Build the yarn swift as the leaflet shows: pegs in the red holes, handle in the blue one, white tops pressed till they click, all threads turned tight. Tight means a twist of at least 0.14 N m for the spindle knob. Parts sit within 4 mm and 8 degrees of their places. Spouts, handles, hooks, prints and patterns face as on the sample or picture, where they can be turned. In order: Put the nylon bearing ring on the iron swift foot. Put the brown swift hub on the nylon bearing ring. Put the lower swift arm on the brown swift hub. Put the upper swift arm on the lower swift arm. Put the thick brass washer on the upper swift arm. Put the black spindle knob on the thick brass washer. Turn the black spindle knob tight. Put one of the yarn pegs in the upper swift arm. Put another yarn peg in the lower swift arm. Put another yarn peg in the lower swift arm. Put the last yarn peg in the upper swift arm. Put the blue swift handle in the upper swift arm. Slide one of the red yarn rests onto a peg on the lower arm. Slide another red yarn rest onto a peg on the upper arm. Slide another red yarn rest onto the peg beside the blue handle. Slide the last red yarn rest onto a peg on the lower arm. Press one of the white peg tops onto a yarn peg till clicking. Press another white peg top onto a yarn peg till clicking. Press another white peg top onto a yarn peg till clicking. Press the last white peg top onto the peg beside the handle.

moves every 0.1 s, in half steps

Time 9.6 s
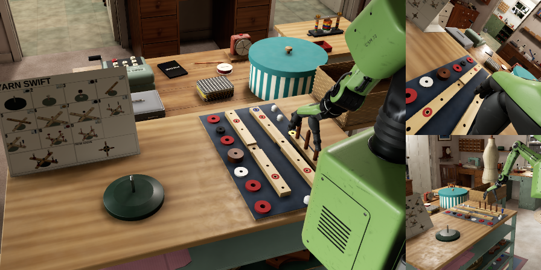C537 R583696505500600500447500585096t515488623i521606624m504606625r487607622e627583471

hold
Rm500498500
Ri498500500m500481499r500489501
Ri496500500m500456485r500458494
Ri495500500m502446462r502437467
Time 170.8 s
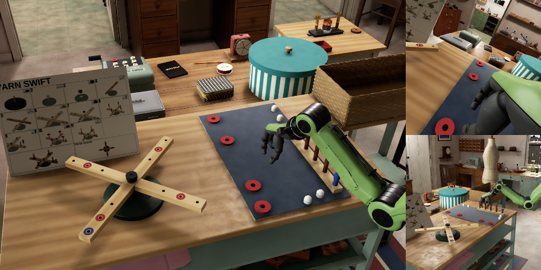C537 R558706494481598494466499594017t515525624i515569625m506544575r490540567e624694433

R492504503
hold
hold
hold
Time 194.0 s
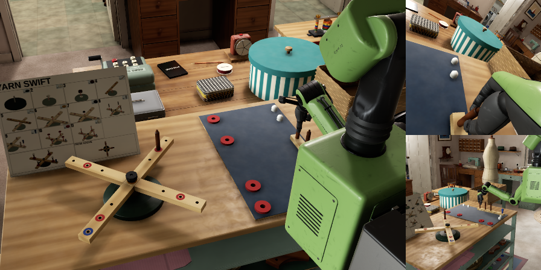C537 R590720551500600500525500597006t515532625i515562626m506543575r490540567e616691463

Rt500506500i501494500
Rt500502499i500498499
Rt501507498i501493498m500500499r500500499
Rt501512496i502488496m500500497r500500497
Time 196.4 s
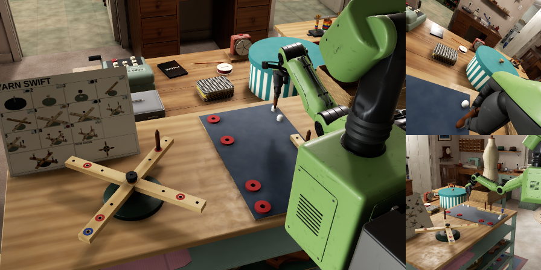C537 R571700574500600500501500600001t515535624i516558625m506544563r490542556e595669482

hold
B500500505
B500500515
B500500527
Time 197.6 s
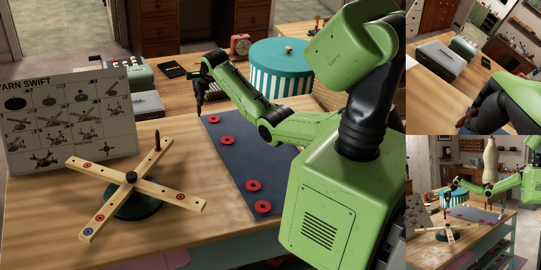C537 R498700557500600500465500594001t515535624i516558625m506545563r490543556e554669481

B500500579
R498500500 B500500579
B500500576
B500500571
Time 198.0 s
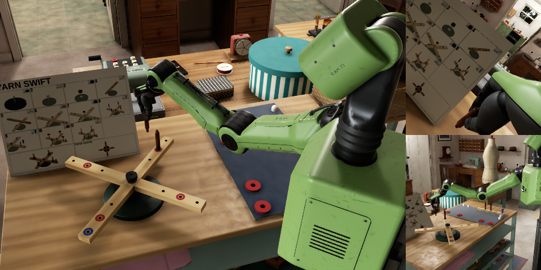C537 R456700533500600500444500583001t515535624i516558625m506545563r490543556e529669472

B500500565
R502498500 B500500558
B500500551
B500500542
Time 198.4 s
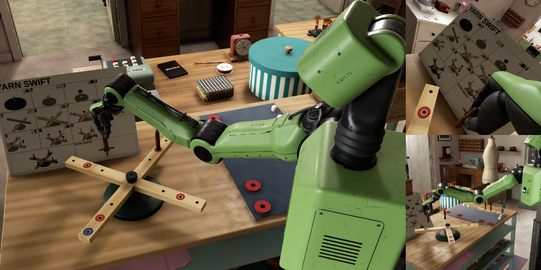C537 R429700508500600500430500571001t515535624i516558625m506545563r490543556e512669462

R500500500 B500500532
R502500500 B500500521
R502500502 B500500510
R502500502
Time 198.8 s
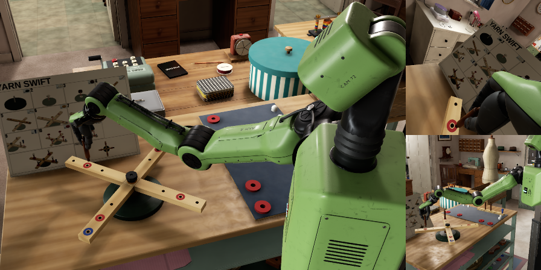C537 R420700498500600500425500566001t515535624i516558625m506545563r490543556e506669457

hold
hold
hold
hold
R498502498
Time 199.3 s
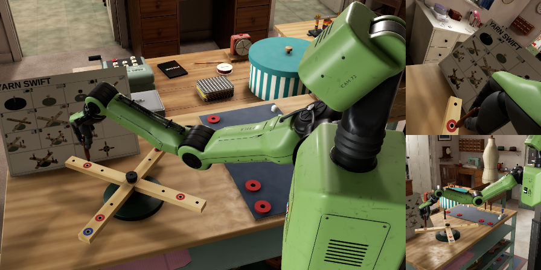C537 R420700498500600500425500566001t515535624i516558625m506545563r490543556e506669457

R496506497500500502500
R494508497
R497508495
R497508495
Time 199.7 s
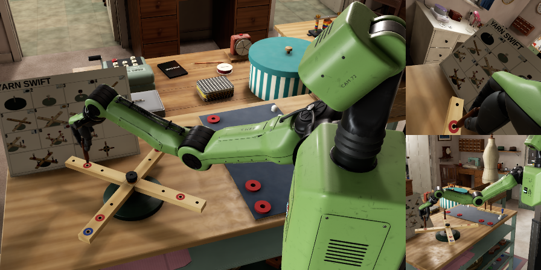C537 R419702497499600500425500566001t515535624i516558625m506545563r490543556e506669456

R496510497
R498512500500500500500
R498514500498500498500
R496518501497498493500
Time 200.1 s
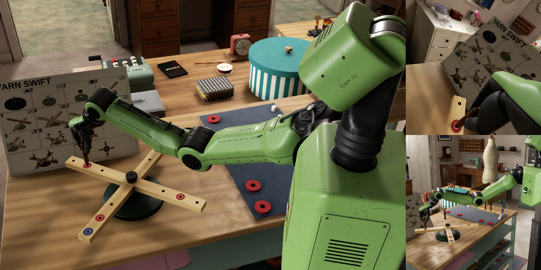C537 R419704497500600499425501566001t515535624i516558625m506545563r490543556e505669456

R492516503497496493500
R494512501499498496500
hold
hold
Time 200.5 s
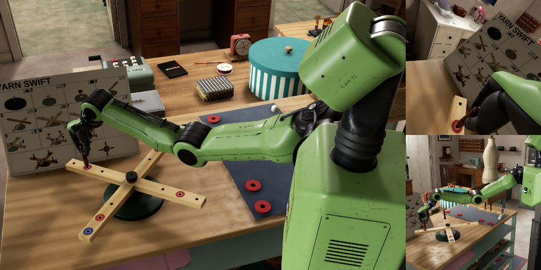C537 R418706498503600498424504565001t515535624i516558625m506545563r490543556e503666456

R502512500t503517494i503484494
R500522500t503519493i503482493
R500528498498500498500
R500530498
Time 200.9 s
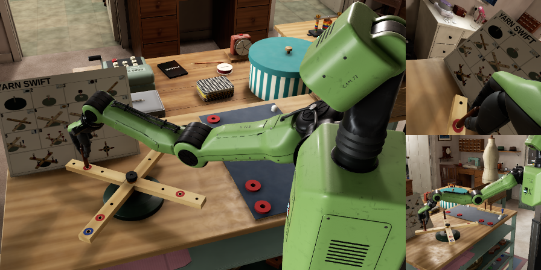C537 R418709497503600497424504565001t515536624i516558625m506545563r490543556e503666456

R500526500
R502518500
R502504500500500500500
R504496499502500502500
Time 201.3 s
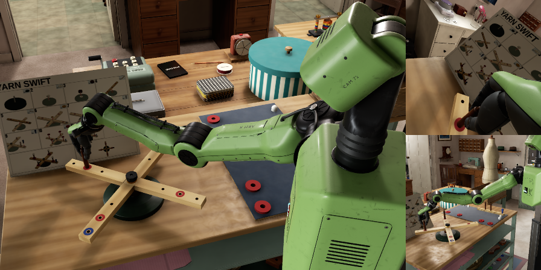C537 R418710497503600497424504565001t515536624i516558625m506545563r490543556e503666456

R506490499503502505500
R507486497503502507500
R505488497501502506500
hold
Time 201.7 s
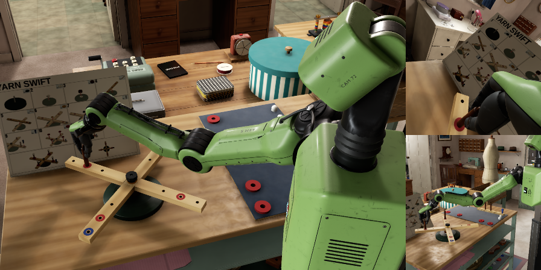C537 R419708497499600499425500566001t515536624i516558625m506545563r490543556e506671456

R500498500500500500500
hold
Rt502514495i502486495
Rt501505499i501495499
R500500500t500499500i500501500
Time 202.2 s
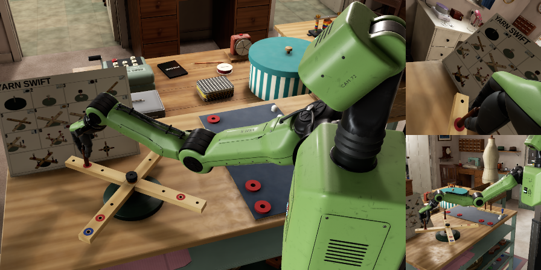C537 R419707497499600499425500566002t515535624i516559626m506545563r490543556e506671456

Rt500498500i500502500
Rt500497500i499503500
Rt500496500i499504500
Rt500495500i499505500m500498503r500498504
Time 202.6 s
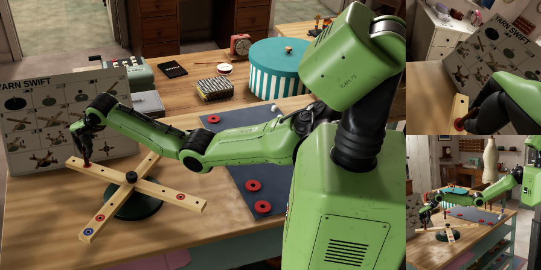C537 R419708497499600499425500566007t515531625i515563626m506545563r490543556e506671456

Rt500496500m500497505r500497506
Rm500501506r500498507
Rm500500505r500499506
hold
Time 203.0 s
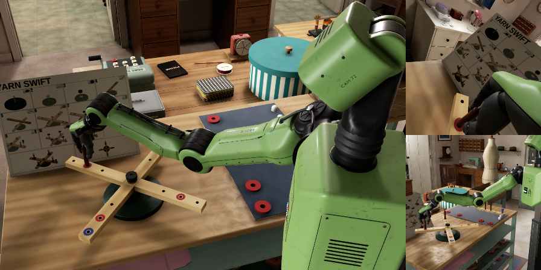C537 R419708497499600499425500566012t515528625i515567626m507544569r490540563e506671456

Rm500500502r500500502
Rm500500502r500500501
Rm500500502
Rm500500502
Rm500501502
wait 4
R498500498
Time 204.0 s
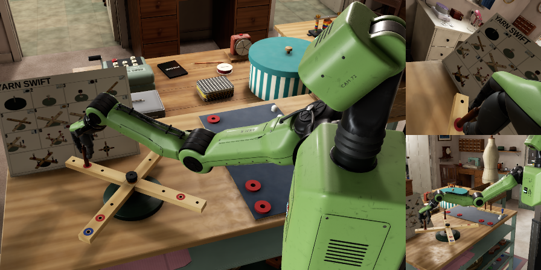C537 R419708497499600499425500566012t515528625i515567626m507544574r490540566e506671456

hold
hold
hold
R500472500t500497500i500503500
R500444500
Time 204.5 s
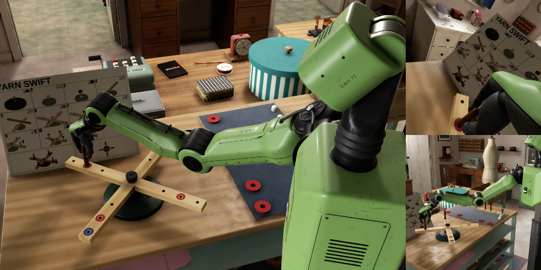C537 R419706497499600499425500566013t515527625i515567626m507544574r490540566e506670456

R502434500
R502442498500502500500
R500464500
hold
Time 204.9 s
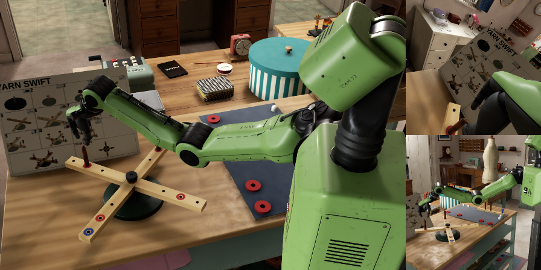C537 R419694497498600499425499566017t515525625i515569626m507544574r490540566e504667457

hold
R500500500
hold
B500500498
B500500490
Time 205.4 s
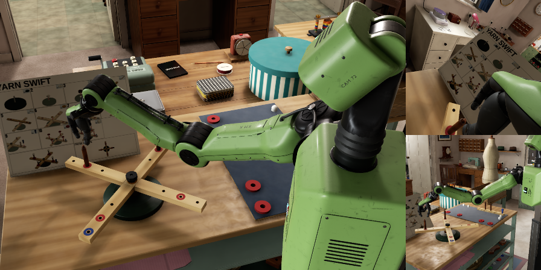C537 R419694497499600499425499566017t515525625i515569626m507544574r490540566e504667457

B500500479
R502500502 B500500467
B500500457
R502500502 B500500448
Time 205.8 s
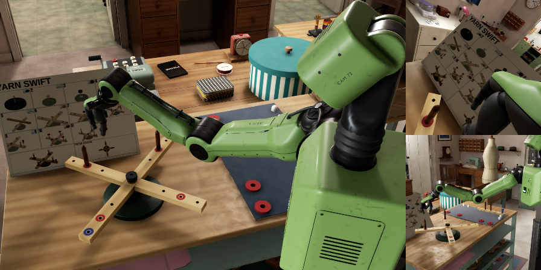C537 R431694511499600500432499573017t515525625i515569626m507544574r490540566e512667463

R502500500 B500500440
B500500433
B500500428
R502500500 B500500425
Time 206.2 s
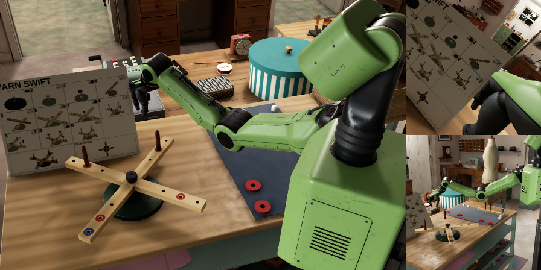C537 R462694537499600500447499585017t515525625i515569626m507544574r490540566e532667474

B500500422
B500500421
B500500422
B500500425
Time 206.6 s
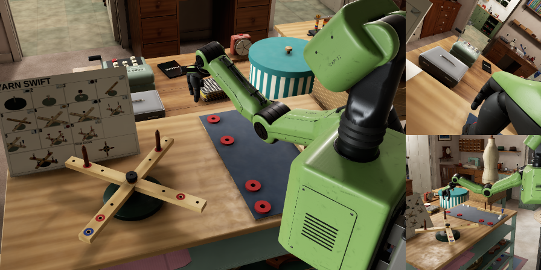C537 R504694560499600500469499595017t515525625i515569626m507544574r490540566e557667482

B500500429
B500500435
B500500442
R498498500 B500500450
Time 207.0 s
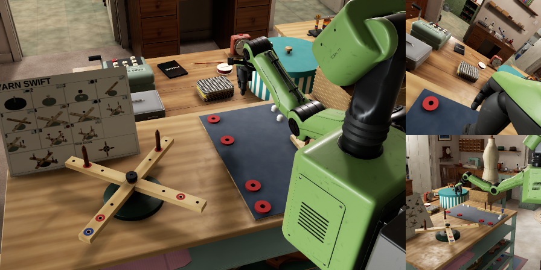C537 R543694571499600500489499599017t515525625i515569626m507544574r490540566e580667484

B500500459
B500500469
R498500498 B500500480
B500500491
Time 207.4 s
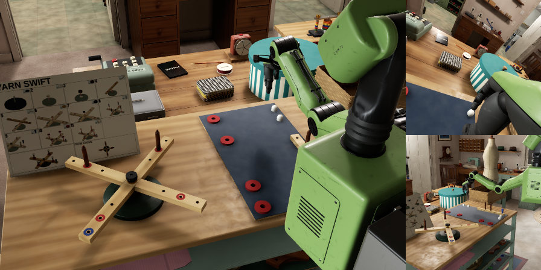C537 R563694574498600501499499600017t515525625i515569626m507544574r490540566e591667483

R496500499
hold
hold
hold
